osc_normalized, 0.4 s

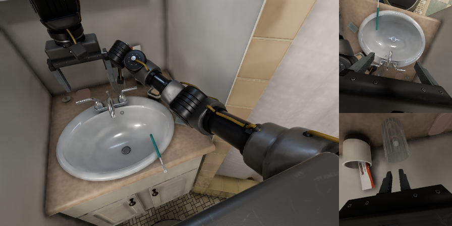R 837 -51 173, 78 8 -62, -9 100 2, 20. L 551 40 311, 0 0 -100, 0 100 0, 110. Head -22 50. Camera 121 -30 616, 60 -24 -77, -37 -93 0

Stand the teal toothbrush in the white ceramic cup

[-0.060, -0.034, -0.020, 0.015, 0.040, 0.015, 0.46, 0.000, 0.000, 0.000, 0.000, 0.000, 0.000, -1.00, 0.000, 0.000]
